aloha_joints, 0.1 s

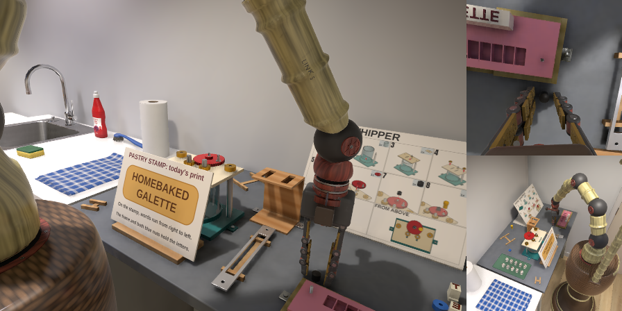R joints 41 26 36 85 0 34 129, 465 -379 28, -1 1 -100, -18 98 1, 35. Torso joints 340. Base. Camera -62 -515 448, 78 53 -33, 57 -82 3
[0.719, 0.449, 0.631, 1.483, 0.003, 0.587, 2.243, 0.27, 0.340, 0.000, 0.000, 0.000]

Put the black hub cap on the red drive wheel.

[0.719, 0.448, 0.631, 1.484, 0.002, 0.586, 2.243, 0.00, 0.340, 0.000, 0.000, 0.000]
